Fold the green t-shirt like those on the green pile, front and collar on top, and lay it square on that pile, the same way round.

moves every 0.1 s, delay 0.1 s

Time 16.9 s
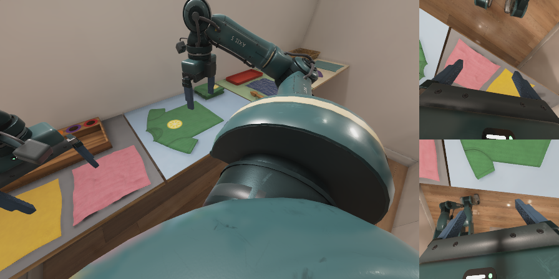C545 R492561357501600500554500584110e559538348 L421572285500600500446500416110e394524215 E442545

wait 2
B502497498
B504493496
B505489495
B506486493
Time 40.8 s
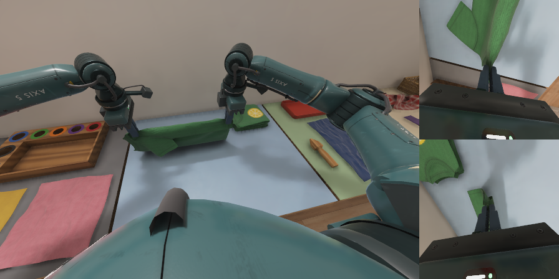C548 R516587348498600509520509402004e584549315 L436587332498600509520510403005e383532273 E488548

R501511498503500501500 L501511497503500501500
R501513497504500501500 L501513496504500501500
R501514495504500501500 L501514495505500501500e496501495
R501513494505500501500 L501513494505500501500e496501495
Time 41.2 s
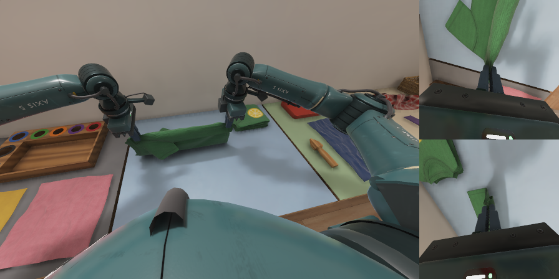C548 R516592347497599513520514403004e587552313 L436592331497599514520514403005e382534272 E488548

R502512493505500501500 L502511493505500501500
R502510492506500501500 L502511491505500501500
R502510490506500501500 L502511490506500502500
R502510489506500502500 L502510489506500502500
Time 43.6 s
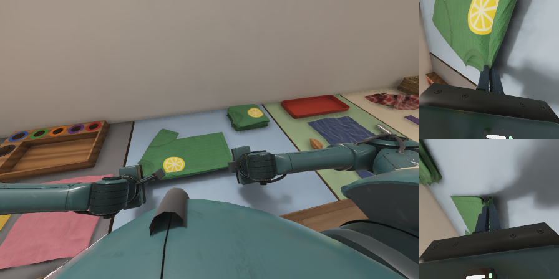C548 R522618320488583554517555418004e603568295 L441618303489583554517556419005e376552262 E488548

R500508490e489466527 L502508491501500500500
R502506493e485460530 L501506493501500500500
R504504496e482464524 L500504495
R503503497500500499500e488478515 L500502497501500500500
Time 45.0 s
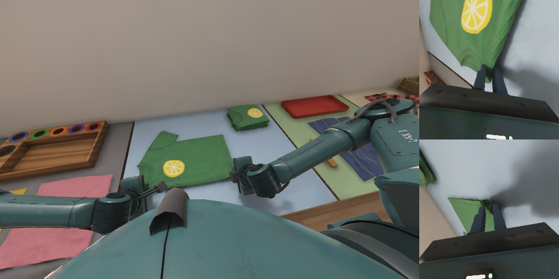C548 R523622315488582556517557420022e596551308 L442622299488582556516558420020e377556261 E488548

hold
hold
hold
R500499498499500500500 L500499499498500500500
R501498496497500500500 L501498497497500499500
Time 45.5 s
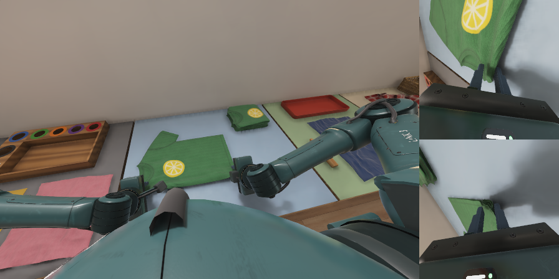C548 R523622315488582556517557420024e596551307 L442622298488582556516557420025e377556261 E488548

R501497494495501499500 L501496495495500498500
R501496493493501498500 L501495493493500498500
R501493493492500498500 L502493493491500498500
R502492493491500498500 L503491493490500498500
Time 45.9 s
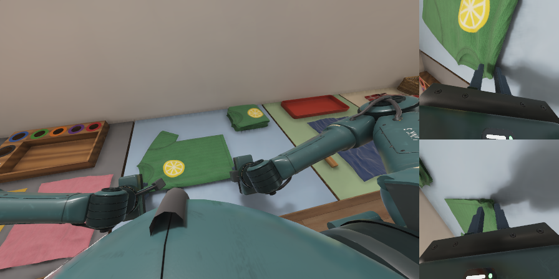C548 R523620313490587549517550415024e597549308 L443620296490587549518550415025e376554261 E488548

R501491495490500498500 L502490495490500498500
R500490497490500497500 L500489498490500498500e498484502
R500488499490500497500 L500488499490500498500
R500487499490500498500 L500487500490500498500
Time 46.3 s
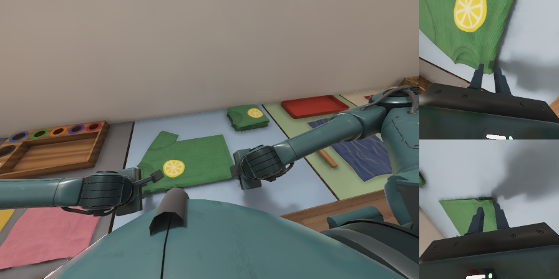C548 R524616311493593536518537409024e598544308 L443616294493593535519536409025e375549261 E488548

R500487502490500498500 L500487502490500497500
R499487506490500498500 L499487505490500497500
R498488509491500498500 L498488509491500498500
R498489510492500498500 L498489511492500499500
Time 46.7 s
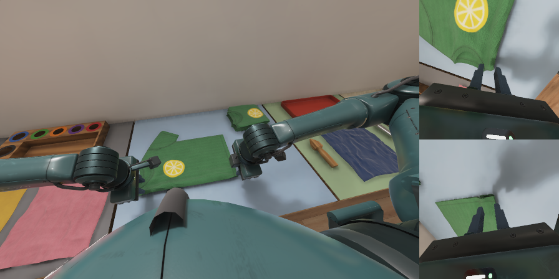C548 R523610312496597522519523404024e598539308 L443610296496598521520522404025e374543262 E488548

R498491509494500499500 L498491509494500499500
R498494507496500499500 L499493507496500499500
R499497504 L499497504
hold
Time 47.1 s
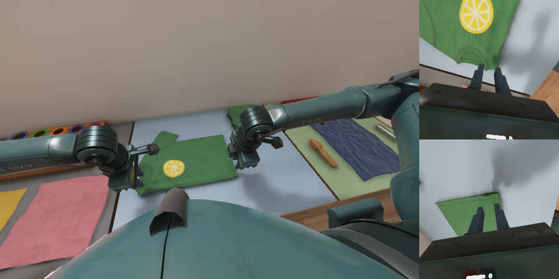C548 R523607316497599514519514403024e597536308 L442607299497599514520514403025e375541263 E488548

hold
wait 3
L499501500
hold
hold
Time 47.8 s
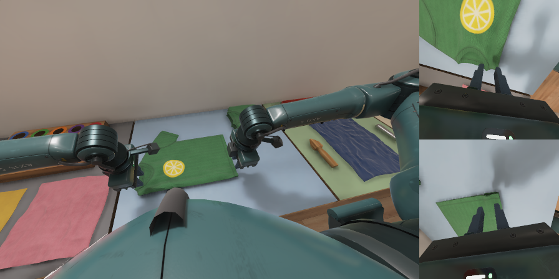C548 R523607316498599514519515403024e597536309 L442607300497599514520514403025e375541263 E488548

hold
R499500504499500500522 L499500504499500500522
R497500509 L498500509
R495500516498500500500e494495504 L497500515498500499500
R494501520497499500500 L496501520498500499500
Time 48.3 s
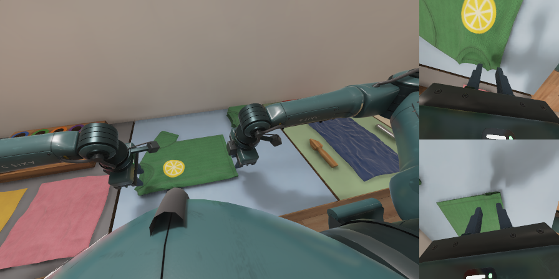C548 R522607318498599514519514403036e597536309 L442607301497599513520513403035e375541264 E488548

R493502524497500500500 L496502524497500499500
R493504526497500499500 L495503526497500499500
R493504528496500499500 L495504527497500499500
R493505527496499500500 L494505527497500499500
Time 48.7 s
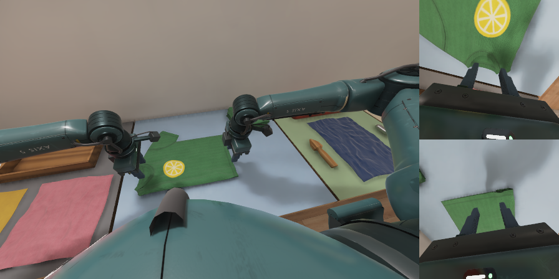C548 R520608328498600509520509402046e592535312 L440608311499600509520509402047e377541267 E488548

R493505526497500500500 L494506527497500500500
R494506526497500500500 L494506526497499500500
R493508528497500499500 L494507527
R493510528 L494509528498500499500
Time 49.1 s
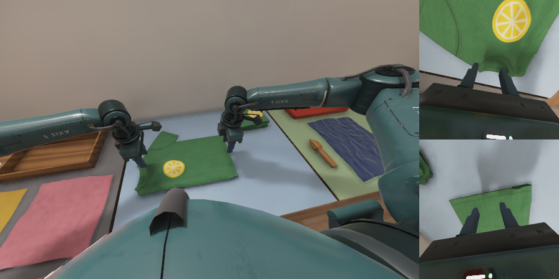C548 R517611339499600503520503402046e586537315 L437611323499600503521503402047e382542272 E488548

R494512527499500500500 L494513527
R495515525499500500500 L495516525498500500500
R496517518499500500500 L496517518
R497517511499500500500 L497516511
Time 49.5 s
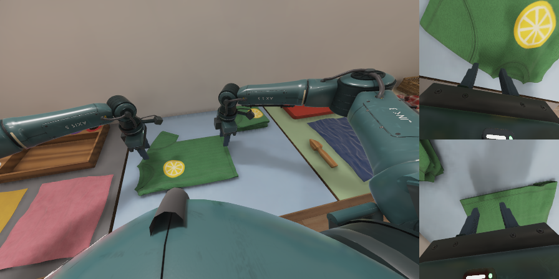C548 R514616351500600500520500402046e579541318 L435616334500600500521500402047e387545278 E488548

R499514505 L498514505e503503502
R500511502 L499511502500500500500
R500506501 L500506501
hold
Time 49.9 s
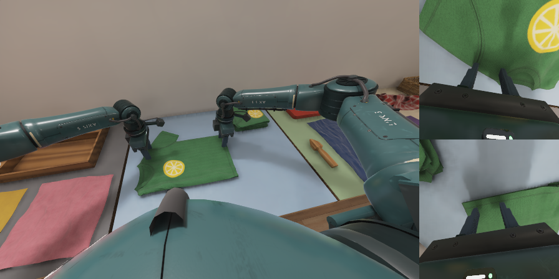C548 R514622354500600499520499402046e576544319 L434622337500600500521500402047e390547280 E488548

hold
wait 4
L501499500
hold
hold
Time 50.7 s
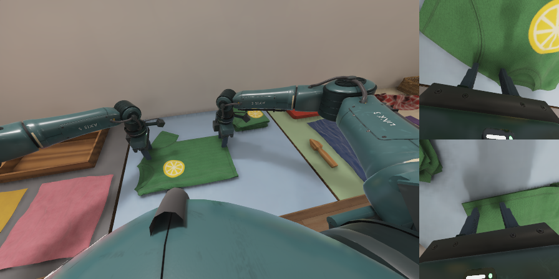C548 R514622354500600500520500402046e576544319 L435622337500600500521500402047e390548280 E488548

hold
R500503500 L500503500
R500507500 L500507500
R500509500 L500509500
R500508500 L500508500
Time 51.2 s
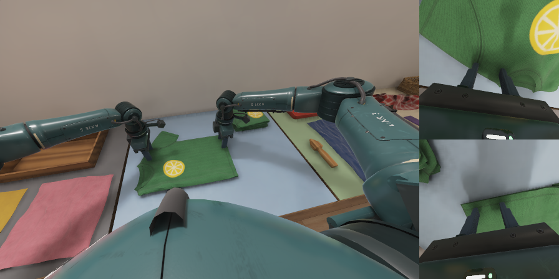C548 R514624354500600499520500402046e576545319 L435624337500600500521500402047e390548280 E488548

R500506500 L500506500
R500504500 L500505500
R500504500 L499504500
L499504500
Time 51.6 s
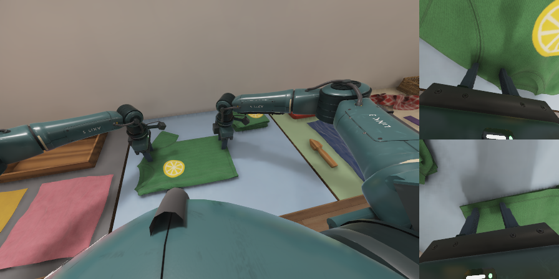C548 R514626354500600500520500402046e575546319 L435626337500600500521500402047e391549280 E488548

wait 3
R500504500
hold
hold
R500504499500500500494 L500504499500500500493
R500504498 L500503498
R501503497499500500490 L500503498500500500490
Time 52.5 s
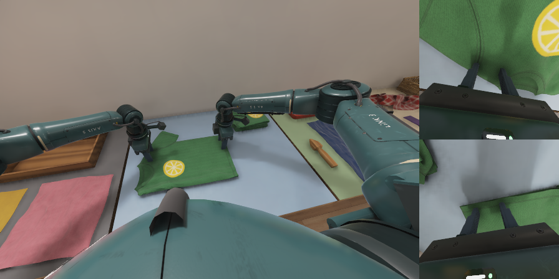C548 R514626354500600500520500402041e575546319 L435626337500600500520500402041e391550280 E488548

R501503497 L500504498
R501504497500500500497 L500504497500500500496
R501504497 L500503496
R501504497499500500495 L500503496499500500496
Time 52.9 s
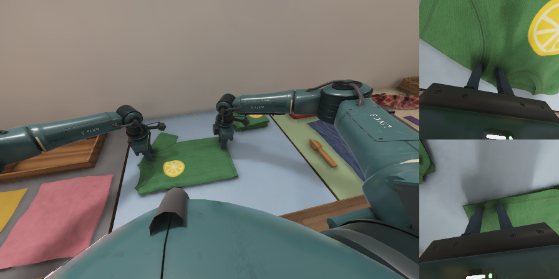C548 R514626353500600500520500402032e575546319 L435626337500600501520500402032e390549280 E488548

R502504496 L500504497
R502504496500500500495 L500504497500500500495
R502503496 L500504496
R501504497499500500496 L500504496499500500496
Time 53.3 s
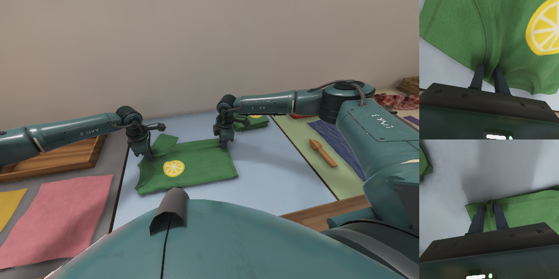C548 R514626352499600500521500402022e576546318 L435626335501600501520501402023e390549279 E488548

R501504497 L500504496
R501503497499500499495 L500504497499500500495
R502504496 L500504496
R502504497500500500495 L500504496500500500496
